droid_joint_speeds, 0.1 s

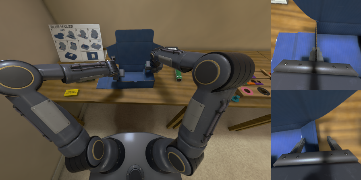R joints -29 33 -18 86 -21 44 26, 589 -126 61, 42 0 -91, -2 -100 -1, 80. L joints 11 29 37 105 -76 44 67, 557 129 45, 60 0 -80, -1 -100 0, 3. Torso joints 296. Base. Head 0 53. Camera 46 0 542, 60 0 -80, 0 -100 0

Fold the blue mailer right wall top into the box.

[-0.02, 0.00, -0.03, 0.02, -0.03, -0.03, 0.03, 0.27, 0.00, 0.00, 0.00, 0.00, 0.00, 0.00, 0.00, 1.00, 0.000, 0.000, 0.000, 0.00, 0.00, 0.00]
